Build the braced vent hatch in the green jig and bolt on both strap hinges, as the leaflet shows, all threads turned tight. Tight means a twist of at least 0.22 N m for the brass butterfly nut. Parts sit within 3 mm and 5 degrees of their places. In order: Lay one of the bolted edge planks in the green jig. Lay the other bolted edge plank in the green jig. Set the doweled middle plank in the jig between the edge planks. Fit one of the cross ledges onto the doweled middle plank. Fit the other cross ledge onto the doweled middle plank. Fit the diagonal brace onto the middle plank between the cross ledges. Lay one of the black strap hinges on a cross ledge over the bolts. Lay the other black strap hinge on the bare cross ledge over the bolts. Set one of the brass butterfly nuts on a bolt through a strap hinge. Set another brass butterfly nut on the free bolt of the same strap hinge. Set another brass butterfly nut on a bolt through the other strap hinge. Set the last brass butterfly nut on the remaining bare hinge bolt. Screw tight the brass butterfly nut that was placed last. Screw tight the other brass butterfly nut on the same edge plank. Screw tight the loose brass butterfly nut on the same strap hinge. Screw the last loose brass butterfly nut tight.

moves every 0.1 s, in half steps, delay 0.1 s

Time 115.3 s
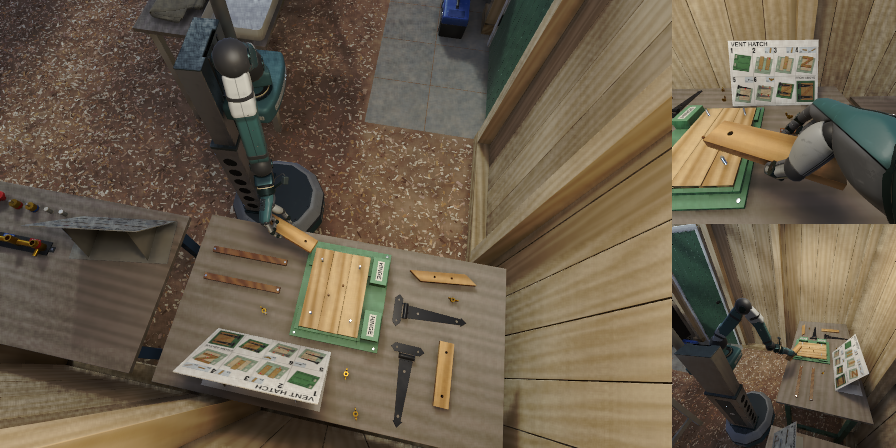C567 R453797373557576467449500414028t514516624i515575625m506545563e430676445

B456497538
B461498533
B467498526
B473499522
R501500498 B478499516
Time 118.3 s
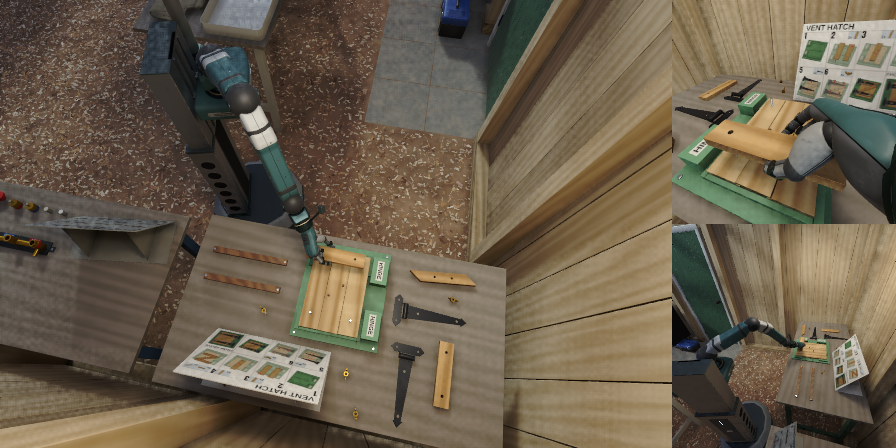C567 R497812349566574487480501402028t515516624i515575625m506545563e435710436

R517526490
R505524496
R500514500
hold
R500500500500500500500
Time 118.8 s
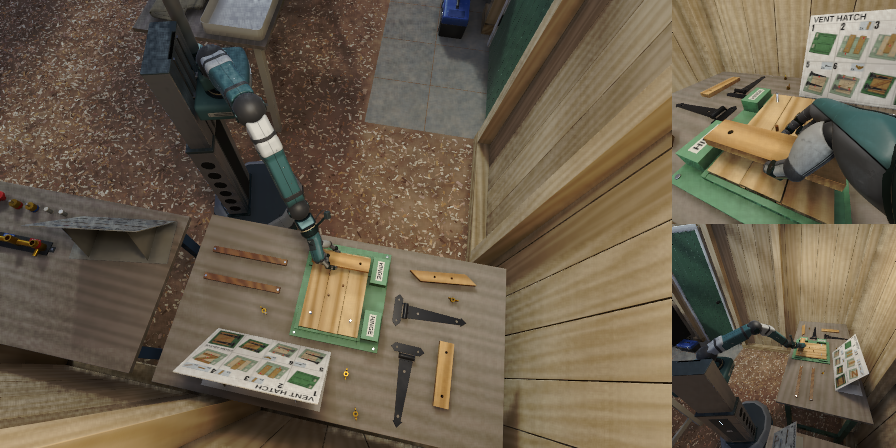C567 R499817348567573487480501402028t515516624i515575625m506545563e436716435

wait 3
R499500502
R497502500
R498504499
R500508500
R500510500
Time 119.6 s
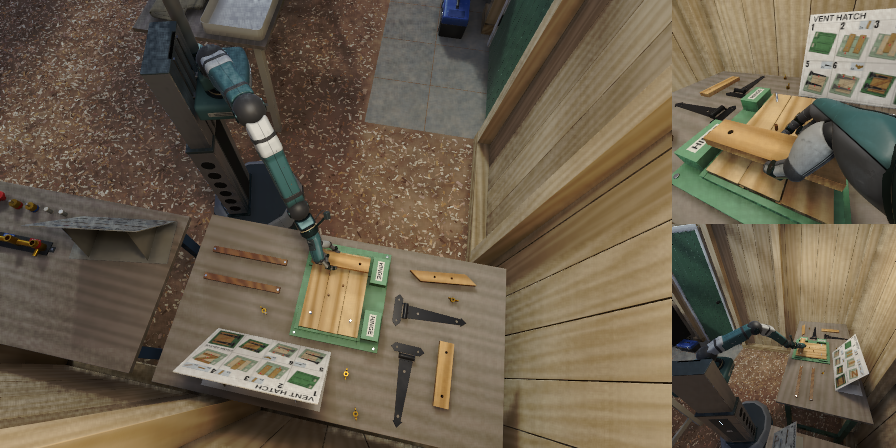C567 R499818347567573487480501402028t515516624i515575625m506545563e436717435

R500510500
R500510500
R500510500t501527494
R500510500
R500510500
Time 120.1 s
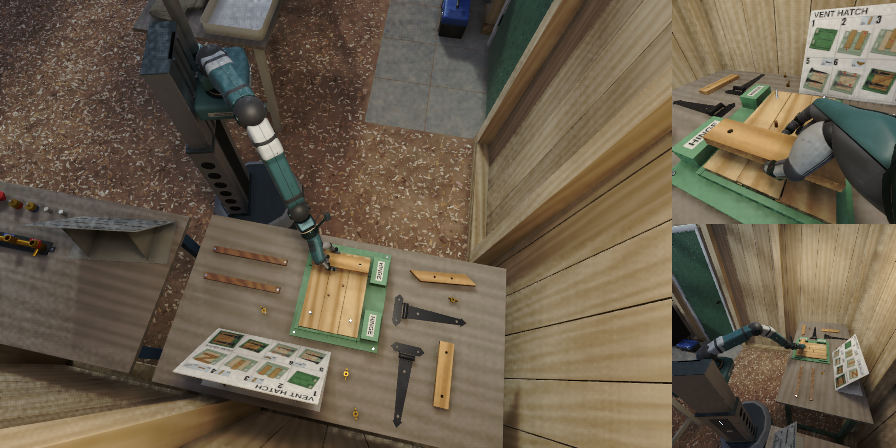C567 R499821347567573487480501402028t515516624i515575625m506545563e436720434

R499510502
R499510502
R500510500
R500510500
R500510500
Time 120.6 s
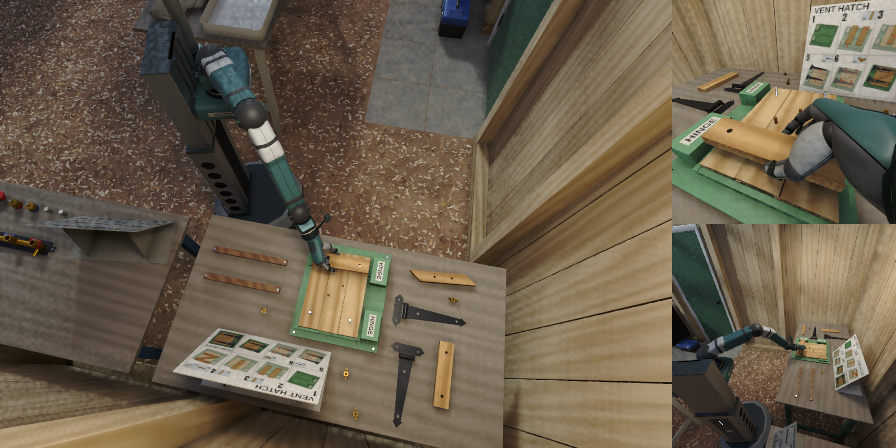C567 R499823347567573487480501402028t514516624i515575625m506545563e437722434

R502508501
R500510503
R499510502
R500510500
R500510500
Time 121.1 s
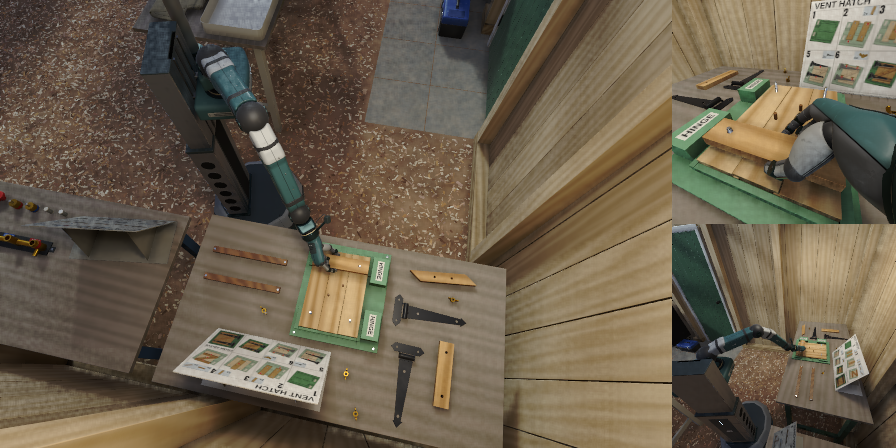C567 R499826347567573487480501402028t514516624i515575625m506545563e437724434

R502508501
hold
R500504500500500500500
hold
hold
R500504503
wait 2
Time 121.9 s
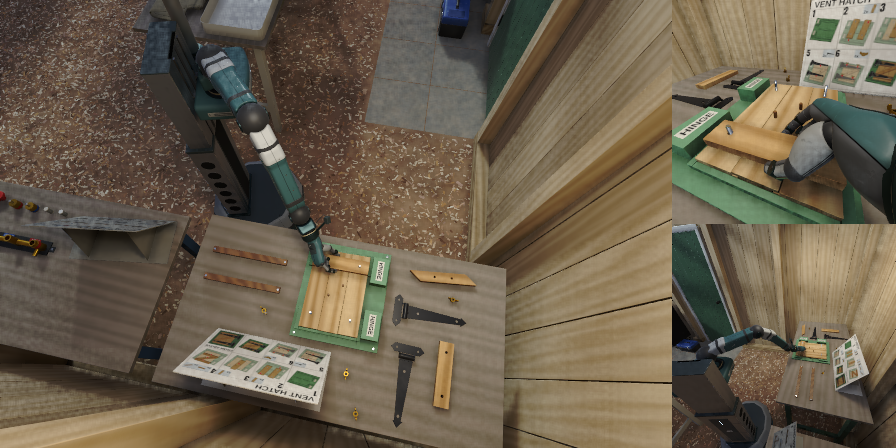C567 R499827347567573487480501402028t515516624i515575625m506545563e437725434

R500504503t502521496i503480495
Rt501507499i501493499
Rt500499500i500501500
Rt499497500i499503500
Rt499495500i499504500
Rt500491500i500510500m500499505
Rt500491500i500511500m500498507
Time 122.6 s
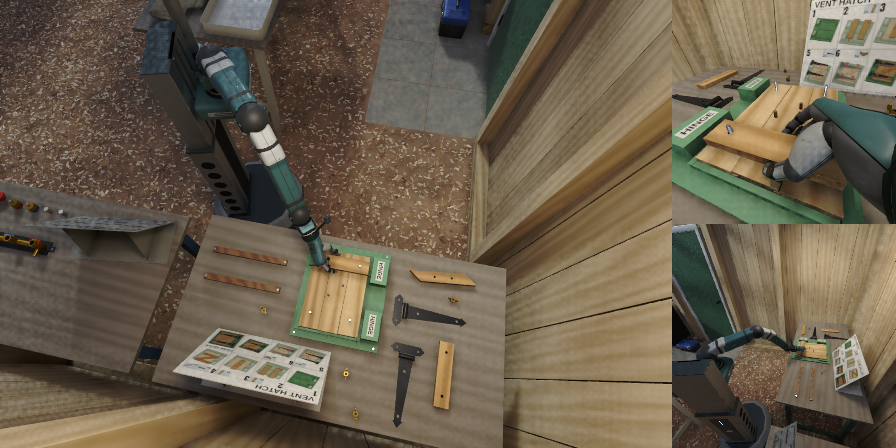C567 R499827348567573487480500402036t515511624i515580625m506544564e437725434

Ri500510500m500499509
Ri500506500m500500507
Rm500501505
Rt500505500i500496500m500501502
Rt500514500i500487500m500501499
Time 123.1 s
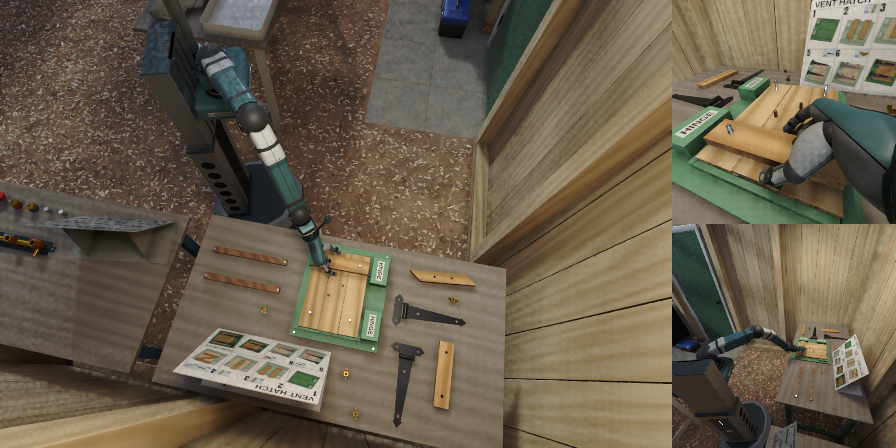C567 R499828348567573487480500402046t515505624i515589625m506543574e437725434

Rt501523498i501478498m500500497
R502502501t501523497i502477497m500500497
R502498501t500513498i501488498m500500497
R502482501t500511499i500490499m500500497
R505462504t500507499i500494499
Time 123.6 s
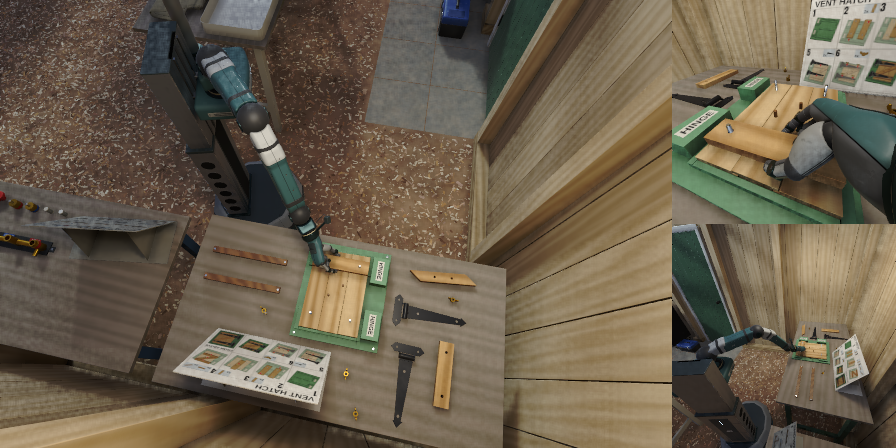C567 R499826348567573487480501402028t515517624i516577625m506544570e437724434

R521446513498494503500t501502500i501498500m500500501
R543440526495486506500t501499500i501501500m500500502
R573452549494478511500t501495500i501500500
R596470568492472514500t500490500i500506500m500500501
R603482576491468516500t500491500i500508500m500500502
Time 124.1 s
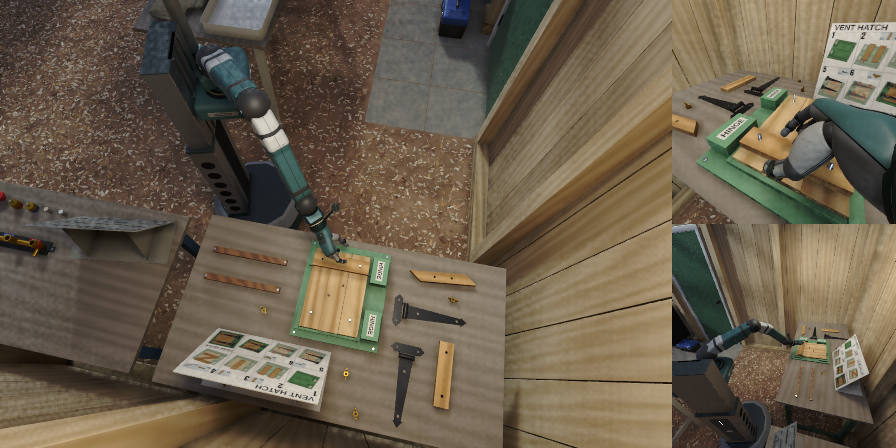C567 R510815356564577492492496400031t516515624i516579625m506544571e440715438

R602486580489466514500t499493500i499506500m500500503
R600486586489466514500
R597486591489466514500
R593486593488466513500i500501500m500500501
R590488596488466513500t500499500
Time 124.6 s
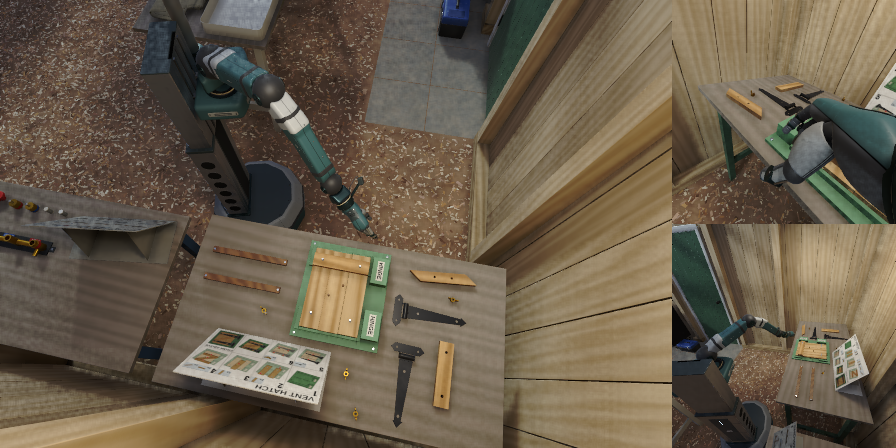C567 R538811382552586503528486405043t515507624i515587625m506544574e453711451

R587490601488466513500
R583490603486466512500
R580492607486466509500
R575494610486466509500
R570498614487466511500
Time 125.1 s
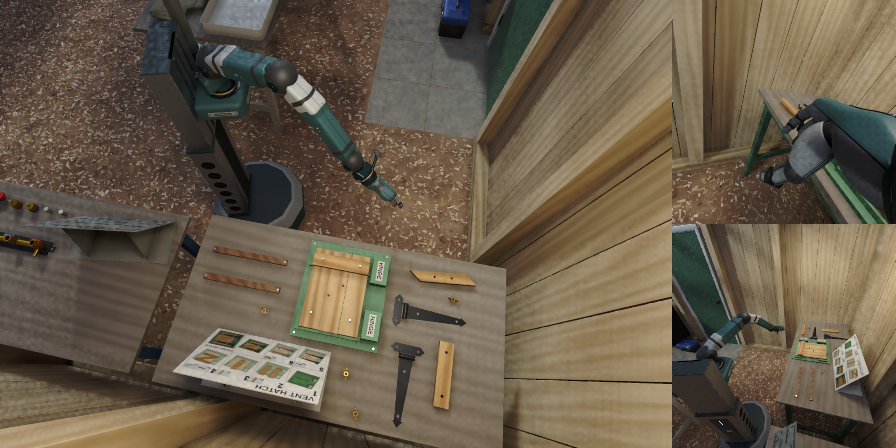C567 R557809407542591505556479420044t515506624i515587625m506544574e460710460

R566498616486466509500
R562498618486466509500
R558498620486466509500
R553498624484466508500
R545500615485468507500
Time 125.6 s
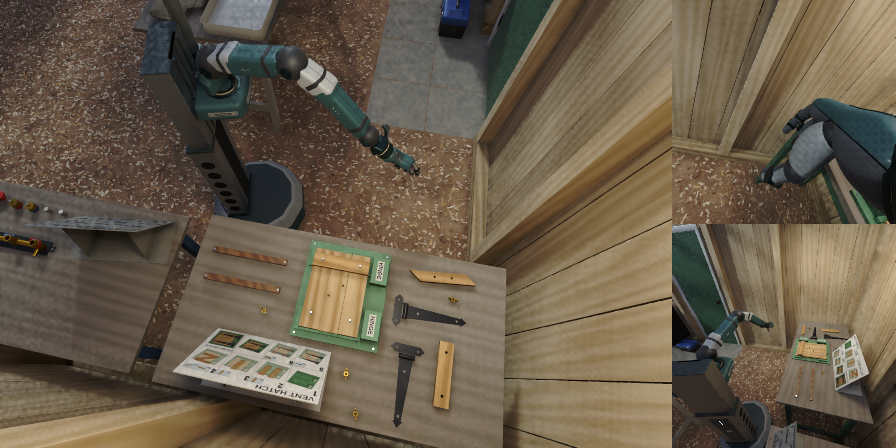C567 R574808442531595503582475449044t515506624i515587625m506544574e469710477

R528500573490480503500
R510500527
hold
hold
R515500553493486502500
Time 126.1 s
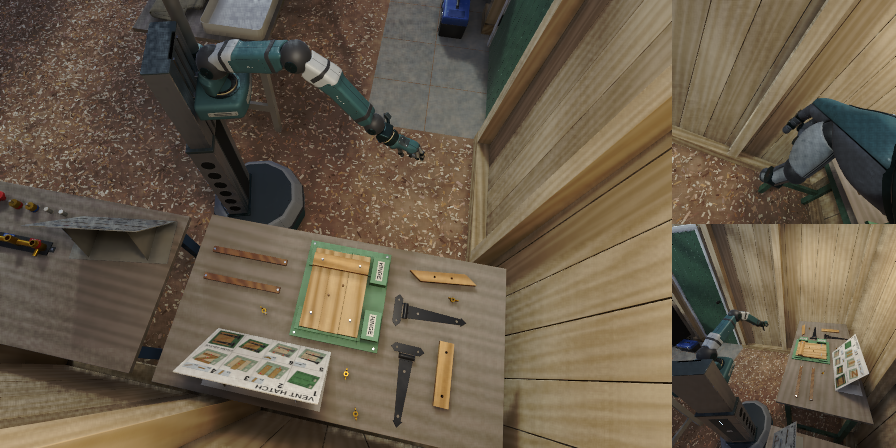C567 R577808452529596501587474457044t515506624i515587625m506544574e470710481

R530500607486472505500
R533498627482466507500
R529498629481466506500
R524498629482466504500
R518500630483466503500
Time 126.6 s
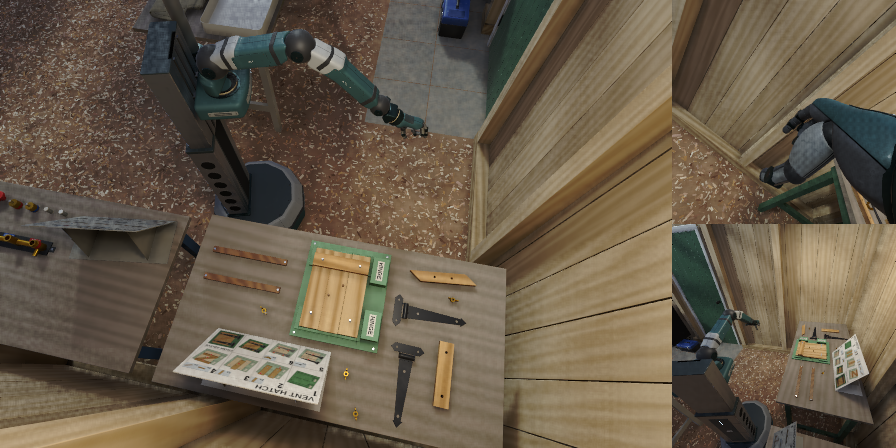C567 R583808480525597495596474486044t515506624i515587625m506544574e473710492

R514500632483466503500
R509500633483466503500
R503500634483466503500
R499500633482464501500
R494500632483466500500
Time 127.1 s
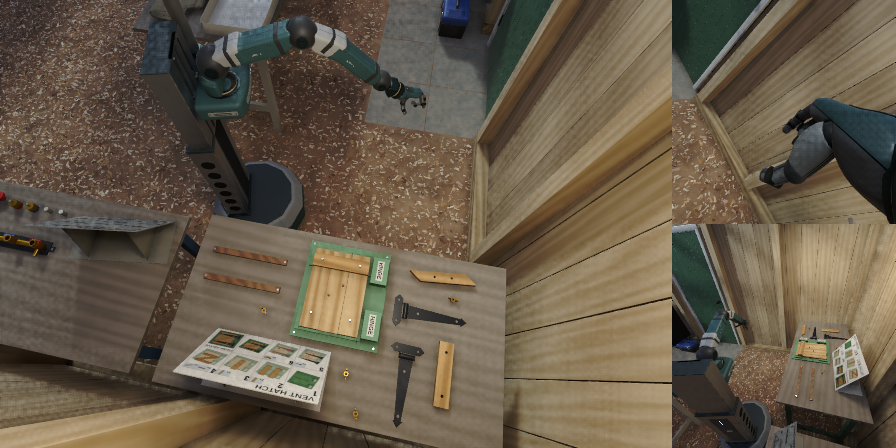C567 R585808515526596487595477522044t515506624i515587625m506544574e475710508

R489502633484466498500
R483502634484466498500
R478504631482466497500
R474506630482464497500
R469508629482466497500
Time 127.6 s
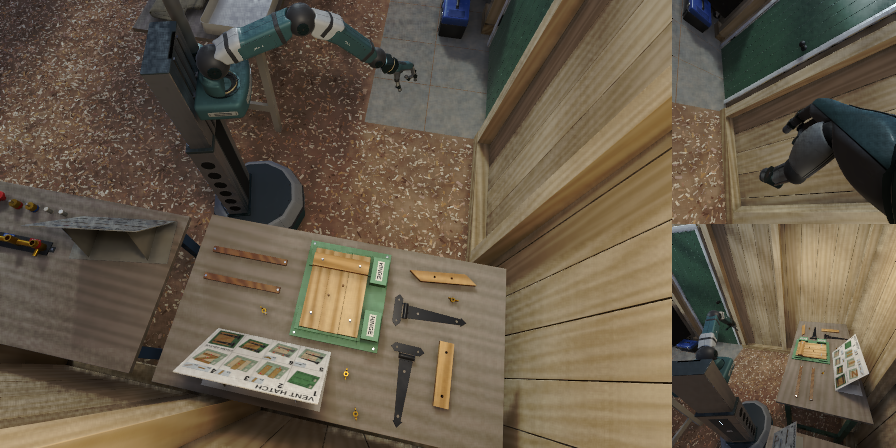C567 R580809550534592481582481555044t515506624i515587625m506544574e473711523

R465510628482466497500
R459510626484466495500
R454510623484466495500
R451512620484466495500
R449512614485468494500
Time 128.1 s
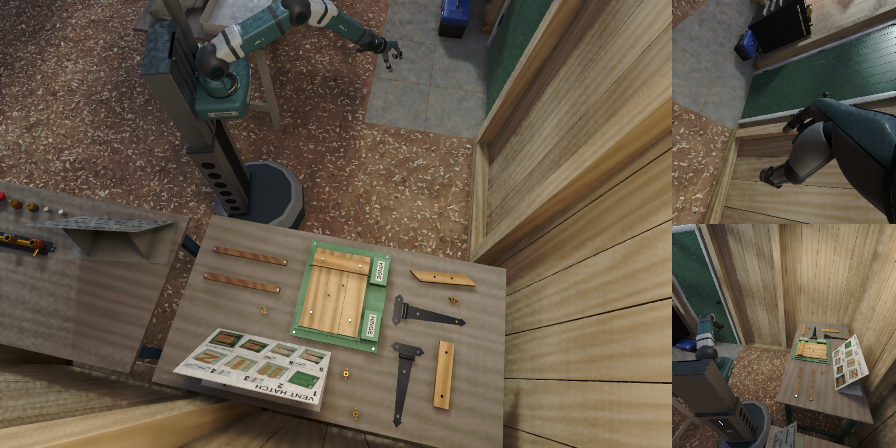C567 R569811583544587479558490581044t515506624i515587625m506544574e469713538

R447510605488470493500
R451508593489474494500
R456506580489476494500
R464506563491480496500
R469506549495486496500
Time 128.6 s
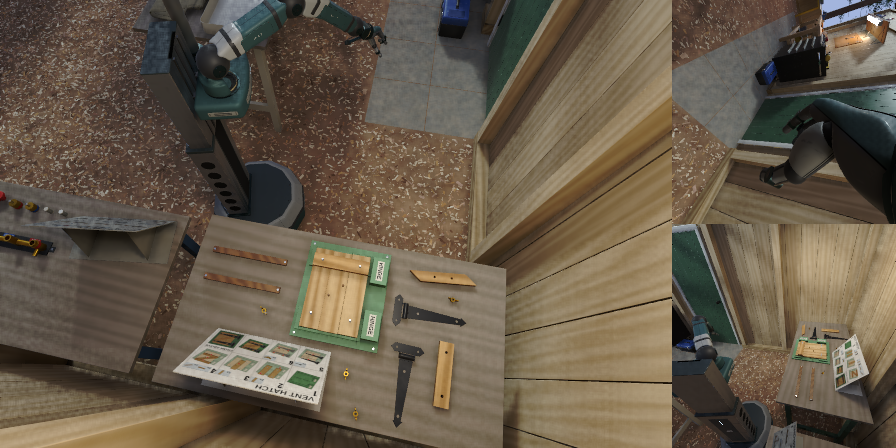C567 R556814609555581482533498594044t515506624i515587625m506544574e462715552

R474504538497490498500
R481502526497492498500
R489500514
R496500505500498500500
hold
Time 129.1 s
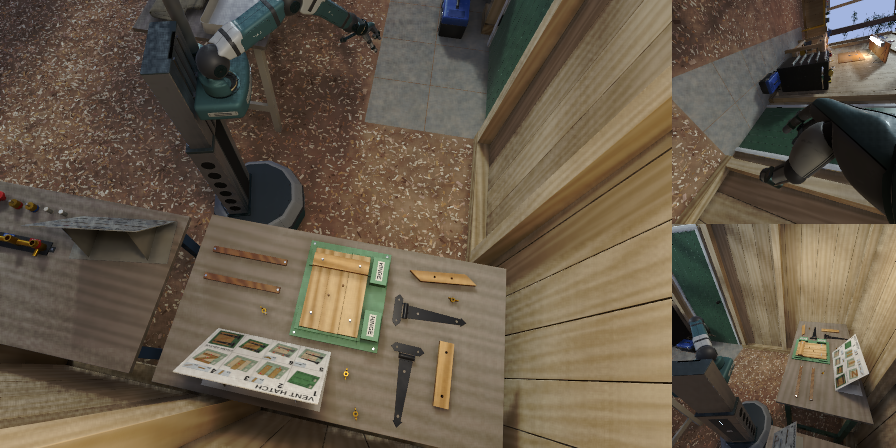C567 R552814615558580484527500596044t515506624i515587625m506544574e461716555

hold
R500500500 B501500498
B504500494
B508500487
B513500480
B517500473
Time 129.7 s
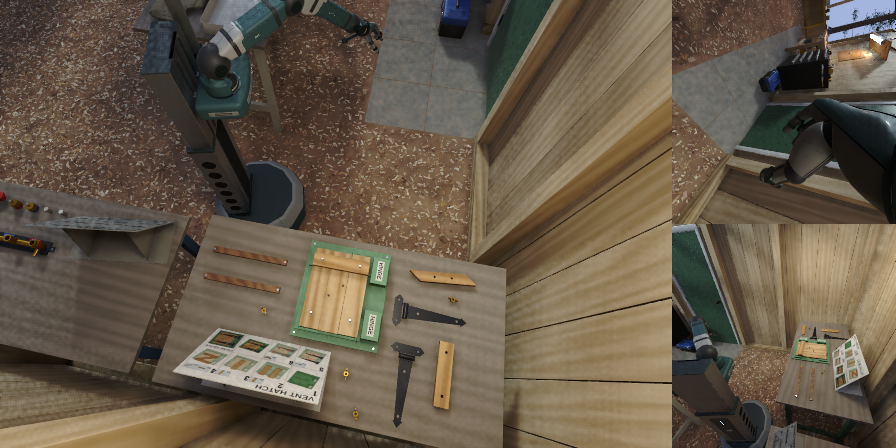C567 R555814612557580483529500596044t515506624i515587625m506544574e463716553

R502500497 B521499467
B525499460
B529499456
B533499451
R501500498500500500500 B536498444
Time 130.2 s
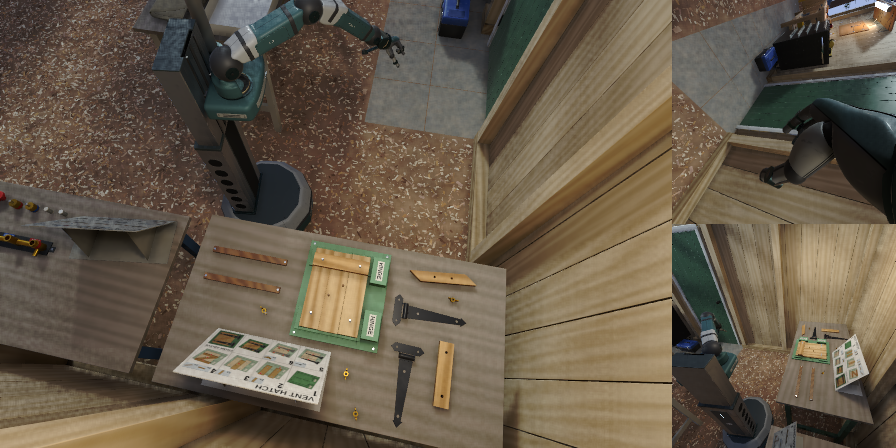C567 R584814583554580474543500590044t515506624i515587625m506544574e486716537

B539498438
B542497435
B545497431
B547497428
B549497425
